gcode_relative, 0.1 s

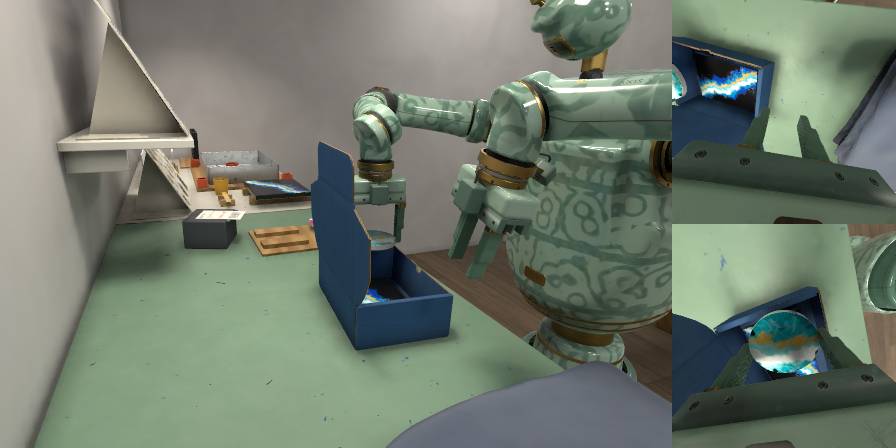R 493 -78 117, -1 -1 -100, -99 13 1, 88. L 457 190 171, 14 -20 -97, 1 98 -20, 40. Base. Camera 783 661 391, -26 -92 -30, -96 27 2

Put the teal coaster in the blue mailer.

T1 G91 G1 X1.2 Y22.7 Z-1.3 A-0.2 B0.1 C1.1 S83.7
